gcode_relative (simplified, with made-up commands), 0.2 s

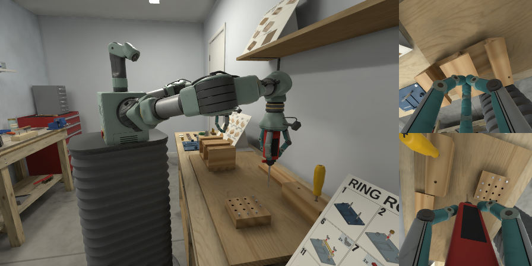R 438 -515 233, 0 -1 -100, -82 57 -1, 39, tips 0 -22 145, 30 16 146, -23 13 146. L 564 -64 222, 1 0 -100, -24 -97 0, 0, tips 0 9 146, 5 -4 146, -8 -2 146. Base. Camera -116 -954 462, 49 84 -22, 86 -50 -1

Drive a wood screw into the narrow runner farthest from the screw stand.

T1 G91 G1 X-21.5 Y12.4 Z-16.2 A0.0 B0.0 C0.0 S24.3
T1 M100 (index) -1.2 1.5 0.7
